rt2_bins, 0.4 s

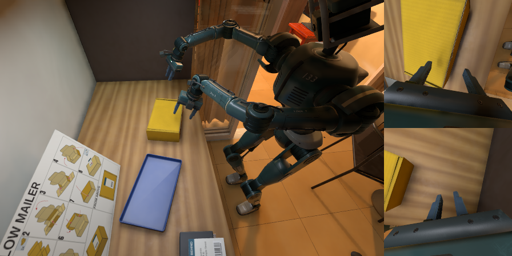R 539 -468 130, 33 -10 -94, 26 -95 19, 27. L 524 -157 107, 32 -10 -94, -90 29 -34, 76. Base. Camera 693 490 743, -22 -64 -74, -96 26 6

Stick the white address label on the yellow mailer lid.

0 128 128 128 128 128 128 192 123 187 144 125 118 131 172 128 128 128
